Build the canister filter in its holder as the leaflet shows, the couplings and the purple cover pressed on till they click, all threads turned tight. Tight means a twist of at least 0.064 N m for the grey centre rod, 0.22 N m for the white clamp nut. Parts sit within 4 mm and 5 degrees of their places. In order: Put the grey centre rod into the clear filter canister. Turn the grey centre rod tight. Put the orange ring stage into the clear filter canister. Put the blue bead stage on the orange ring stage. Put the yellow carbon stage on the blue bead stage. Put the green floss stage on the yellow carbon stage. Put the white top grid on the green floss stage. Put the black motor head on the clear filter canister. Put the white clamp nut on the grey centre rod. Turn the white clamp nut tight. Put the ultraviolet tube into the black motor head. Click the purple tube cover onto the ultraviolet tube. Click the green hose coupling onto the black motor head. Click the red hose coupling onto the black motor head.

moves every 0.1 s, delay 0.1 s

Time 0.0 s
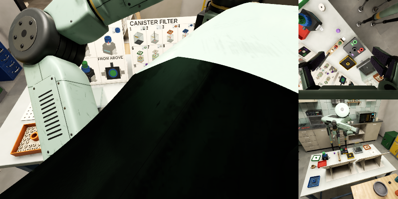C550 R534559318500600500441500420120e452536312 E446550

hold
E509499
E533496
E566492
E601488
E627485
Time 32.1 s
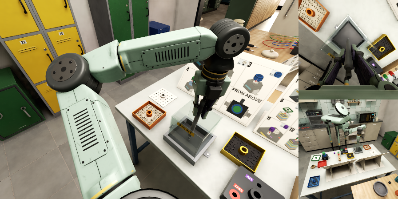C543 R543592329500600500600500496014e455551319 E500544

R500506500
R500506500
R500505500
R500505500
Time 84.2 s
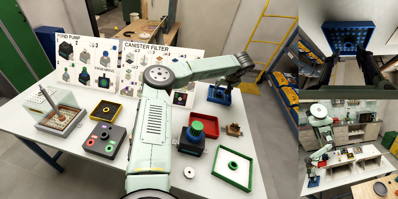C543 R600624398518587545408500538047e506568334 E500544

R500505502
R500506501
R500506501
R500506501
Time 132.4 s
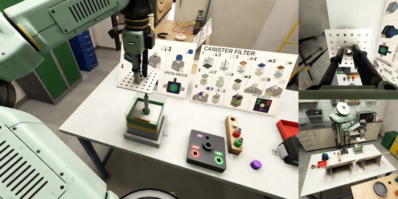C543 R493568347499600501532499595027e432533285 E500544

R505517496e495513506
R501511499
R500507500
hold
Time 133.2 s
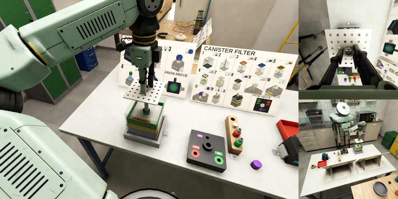C543 R496575344500600500532500595027e430539288 E500544

R501514500
R500516500
R500519500
R500519500
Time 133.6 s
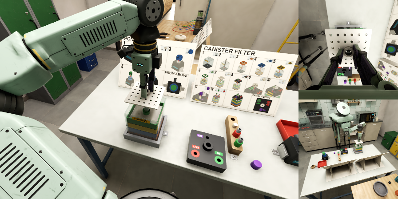C543 R497582344500600500532500595027e429542288 E500544

R500522500
R500524500
R500522500
R500516499
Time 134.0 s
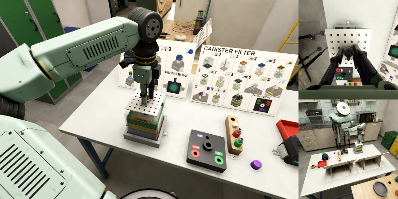C543 R497590344500600500532500595027e428544288 E500544

R500508500
hold
R500500500
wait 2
R500502500
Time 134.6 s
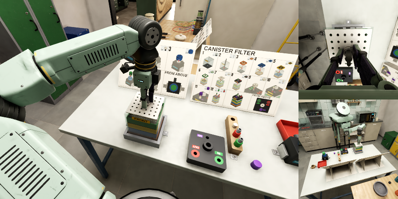C543 R497593344500600500532500595027e427546288 E500544

R500504500
R500505500
R500505500
R500505500
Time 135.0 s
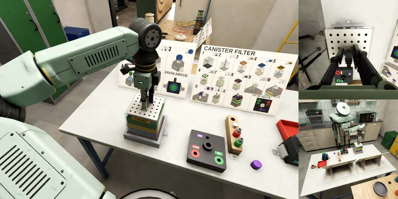C543 R497595344500600500532500595027e427547288 E500544

R500505500
R500505500e499505502
R500506500
R500506500
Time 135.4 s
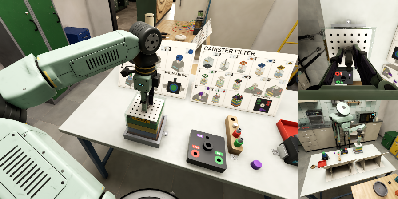C543 R497597344500600500532500595027e426548288 E500544

R500505500
R500504500
R500505500
R500505500
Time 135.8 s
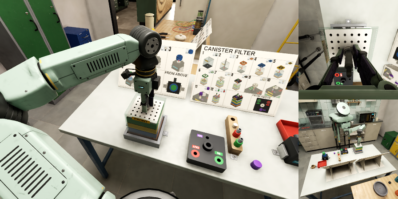C543 R497600344500600500532500595027e426549289 E500544

R500505500
R500503500
hold
R500500500
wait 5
R500500500500500500513
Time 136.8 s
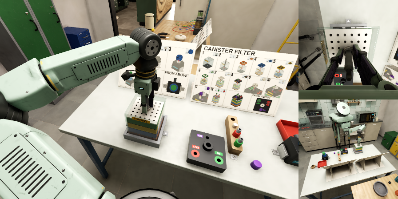C543 R497601344500600500532500595027e426550289 E500544

hold
hold
hold
hold
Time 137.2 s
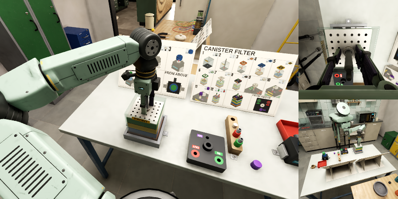C543 R497601344500600500532500595040e426550289 E500544

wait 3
R500492500
R500481500
R500469500
R500461500
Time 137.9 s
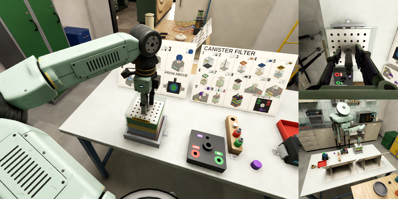C543 R497597344500600500532500595041e426548289 E500544

R500456500
R503456499500501500503
R518468495500506500500
R535483492500512501509e518491520
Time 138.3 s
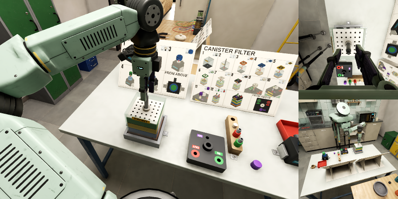C543 R497580344500600501533499594041e429540287 E500544

R550501489499516501500
R556513486499517500507
R557521482500517500500
R554524479500516499500e525512534
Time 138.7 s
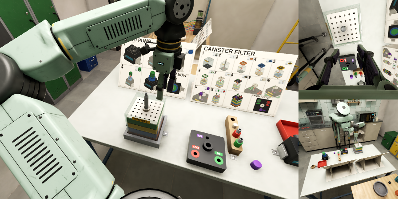C543 R518579339499600500553500585054e441538300 E500544

R552527475500516499500e526522538
R548529473500516499500e528519534
R546531470500517499500e530511528
R543532469500516499500e531509525
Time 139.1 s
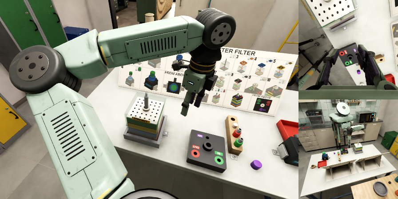C543 R539591328499600500572500570054e453544314 E500544

R538537471500516499500
R533541475500517499500
R523541483500515499500
R512537491500510499500
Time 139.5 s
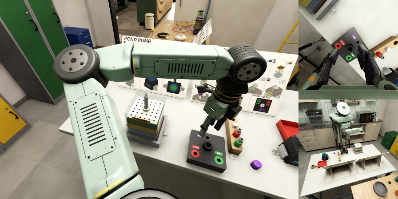C543 R553606317499600501586500551054e465548322 E500544

R504530496500506499500
R501520499
R500512500500500500500
R500506501
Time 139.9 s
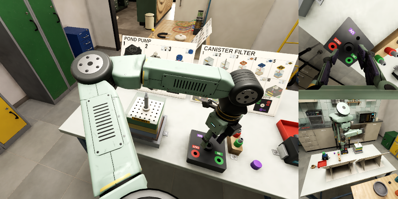C543 R556617315500600500590500544054e466552324 E500544

R500503501
hold
hold
hold
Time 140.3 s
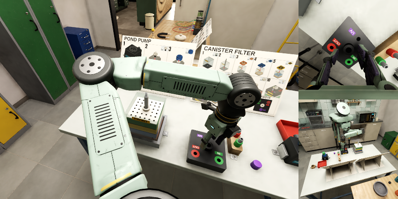C543 R556618315500600500589500545054e466553325 E500544

R500501500
R500503500
R500505500
R501506500
R501506499
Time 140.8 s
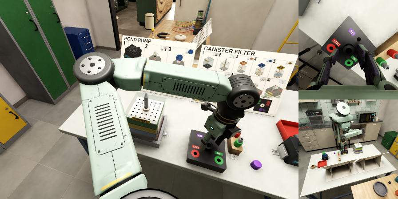C543 R556620315500600500589500545054e466553325 E500544

R501506499
R500506500
R500506500
R500506500
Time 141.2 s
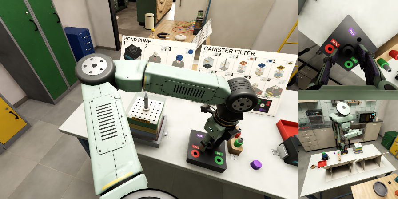C543 R556622315500600500589500545054e467554325 E500544

R500506500
R500504500
hold
hold
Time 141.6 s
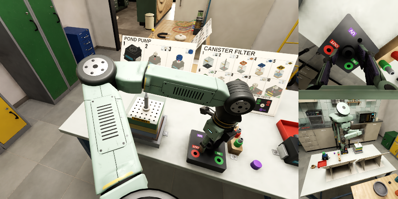C543 R556624315500600500589500545054e467555326 E500544

R500500500500500500460
R500500500500500500460
R500500500500500500460
R500500500500500500460
R500500500500500500460
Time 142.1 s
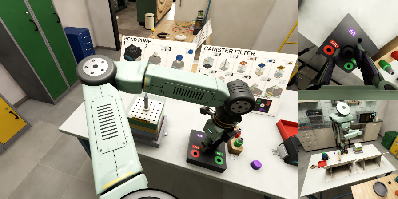C543 R556624315500600500589500545037e467555326 E500544

hold
hold
hold
hold
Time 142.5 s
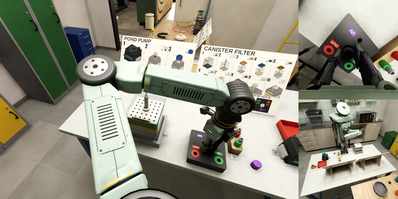C543 R556624315500600500589500545034e467555326 E500544

hold
R500492500
R499481501500501500500e497497498
R499467504500508499500
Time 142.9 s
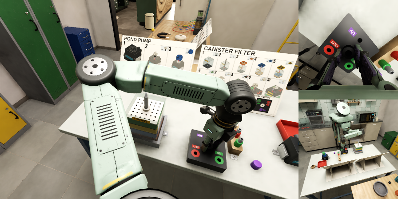C543 R556623315500600500589500545034e467555325 E500544

R497457508500515499500
R495455514500518500500
R493460519500519501500
R493467522500524500500
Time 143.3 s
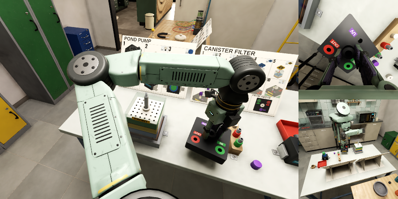C543 R554607319500600500597500526034e464552324 E500544

R493471521500529500500
R493473521500531500500
R492471523500532500500
R491471525500531500500e499493497
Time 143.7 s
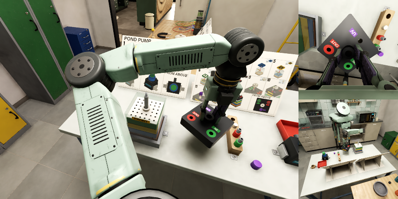C543 R551595328500600499599500485034e463552323 E500544

R490470527501531500500e499490496
R490468529501531500500e500484494
R490467530501532500500e501484494
R488467530501532500500e504488497
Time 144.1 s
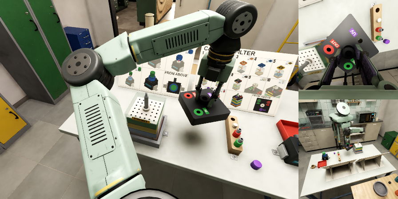C543 R547583340500600499583500444034e463549322 E500544

R487469528500532500500e503489496
R486472526500532500500e502486494
R485474522501531500500e501491496
R483475519501532500500e500496498
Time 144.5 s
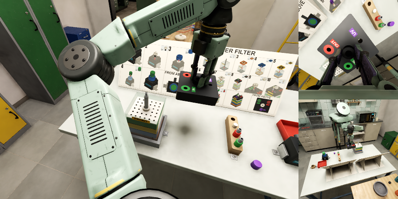C543 R541569352500600499544499410034e464543320 E500544

R482477516500532500500e498490494
R479478513500532500500e495490492
R475478510501531500500e492492492
R470481505501532500500e485492488
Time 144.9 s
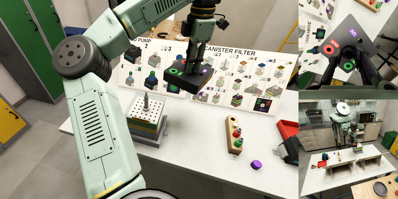C543 R534562357500600499506499400034e463541318 E500544

R465484499500532500500e478489482
R462489490500531500500e472491477
R461493484500531500500e468496475
R462497481500531501500e468500475
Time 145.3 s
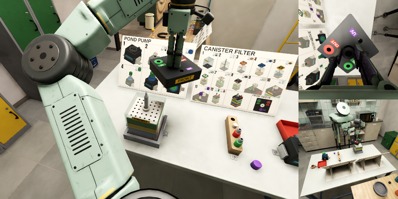C543 R519557356501600500462500408034e455538312 E500544

R464499481500532501500e470500475
R468500483499532500500e474501477
R471502484499531500500e477503479
R473507485499526500500e477508480
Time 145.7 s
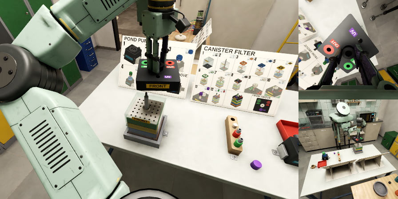C543 R504558348501600500421501439034e440539300 E500544

R476512487500519501500e479511483
R484514492500511501500e485504484
R494514496500505500500e492496486
R500510499e497494491
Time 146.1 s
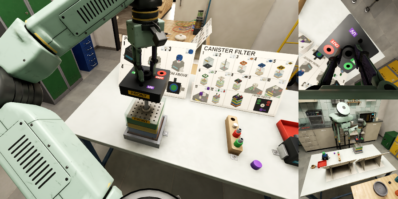C543 R497563344500600500411500454034e434542294 E500544

R501504500
R500500500
hold
hold
R500502500500498500500
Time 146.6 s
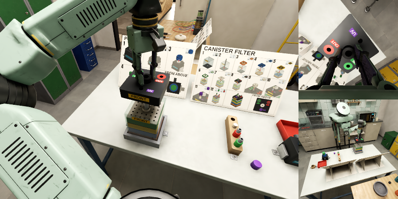C543 R497565344500600500411500454034e433541292 E500544

R500506500500496500500
R500511500
R500513499
R500515499
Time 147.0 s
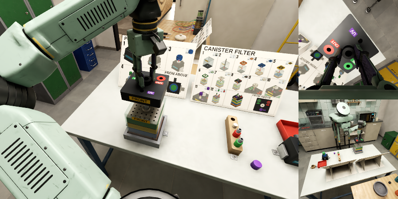C543 R497568345500600500413500451034e432542292 E500544

R499516500
R500519500
R500520500
R500518499
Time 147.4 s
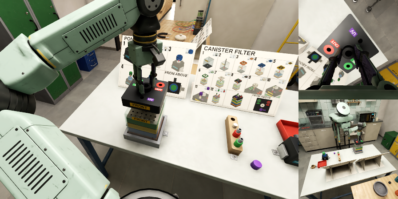C543 R497577344500600500413500451034e429547292 E500544

R500513499
R500507500
R500502500
R500499500
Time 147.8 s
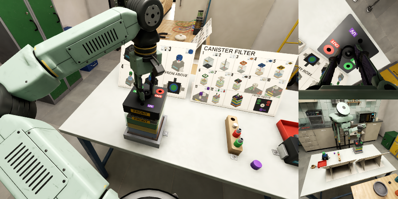C543 R497583344500600500413500451034e428549292 E500544

hold
hold
R500499500
R500502500
R500504499
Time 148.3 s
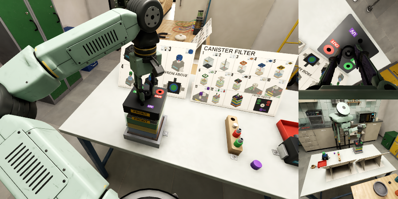C543 R497583344500600500413500451034e428549292 E500544

R500504499
R500503500
R500504501
R500503500
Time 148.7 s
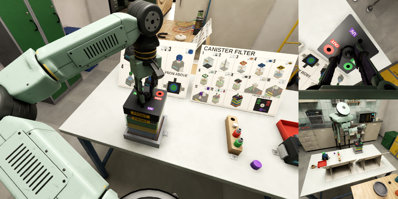C543 R497586344500600500413500451034e428551292 E500544

R500498500
hold
R500498500
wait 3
R500499500500500500512
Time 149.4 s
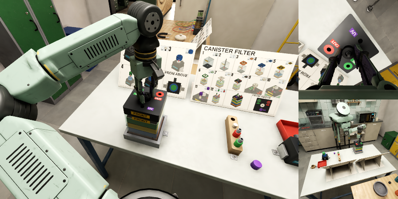C543 R497586344500600500413500451034e428551292 E500544

hold
R500500499
hold
hold
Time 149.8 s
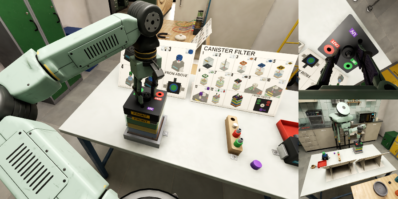C543 R497586344500600500413500451046e428551292 E500544

hold
R500492500
R500484500
R500475500
R500471500
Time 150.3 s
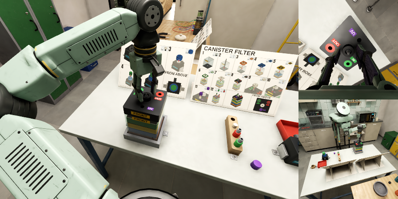C543 R497580344500600500413500451046e429548292 E500544

R500475500
R501482500
R500491500
hold
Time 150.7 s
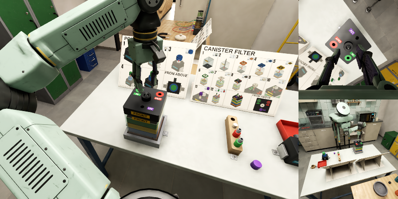C543 R497572344500600500413500451046e430545292 E500544

hold
hold
B500498500
B498494500
B496487500
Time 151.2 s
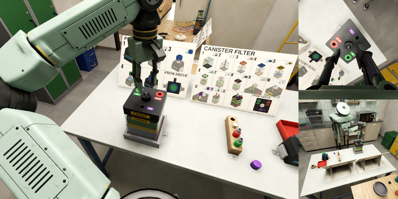C543 R497572344500600500413500451046e431544292 E500544

B494479500
B492472500
B490467499
B489464499
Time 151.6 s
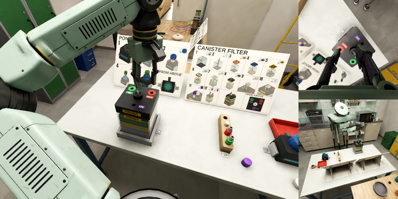C543 R497572344500600500413500451046e429544293 E500544

B489460500
B489459500
B488458500
B487458499
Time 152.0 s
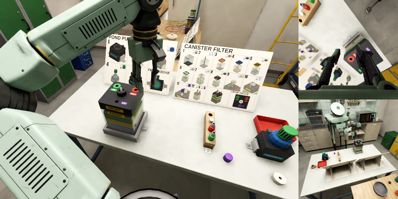C543 R497572344500600500413500451046e429544293 E500544

B488460500
B490464500
B492469500
B493475499
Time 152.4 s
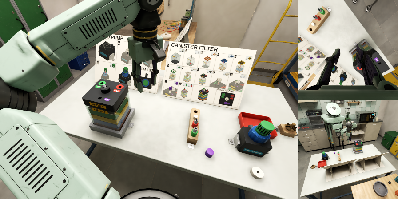C543 R497572344500600500413500451046e429544293 E500544

B494481499
B496488500
hold
hold
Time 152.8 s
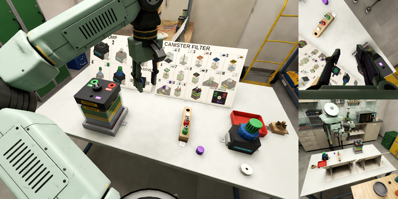C543 R497572344500600500413500451046e430544293 E500544

R501501500 B500500500
R507502498500497500500
R517504495500494500503
R527508491500489500500
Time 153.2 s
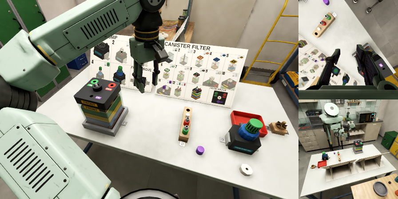C543 R500573343500600500415500448047e432543293 E500544

R536511488500485500504
R546514485500481500500
R552515483500479500503e523489519
R554517481500476500500e526500528
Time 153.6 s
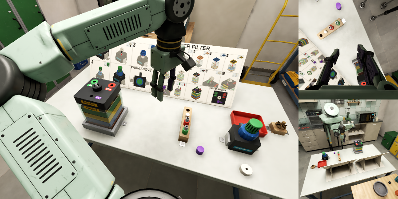C543 R515577339499600500428500431052e436539296 E500544

R555518480500475499500e529507534
R554519479500475499500e532511535
R553520478500476499500e535511534
R553521476500478499500e539509531
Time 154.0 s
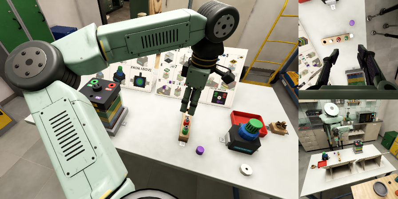C543 R537585330499600500456500410054e449540309 E500544

R551521475500480499503e541509529
R549522473500481499500e543509526
R549524472500481499500e546512525
R546525471500480499500e546511521
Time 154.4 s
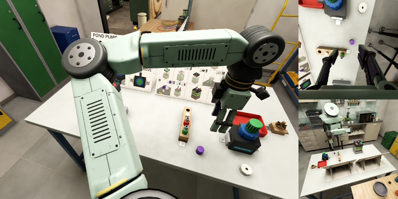C543 R558594319499600500483500401057e466543321 E500544

R545527468500478499500e548515520
R542529468500476499500e547515516
R540532469500475499500e547509510
R536535472500476499500e543503505
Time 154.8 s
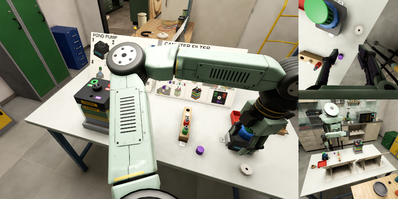C543 R576606306500600500515500401057e487549329 E500544

R531537476500478499500
R522537483500483499500
R512534491500487499500
R505526497500493499500
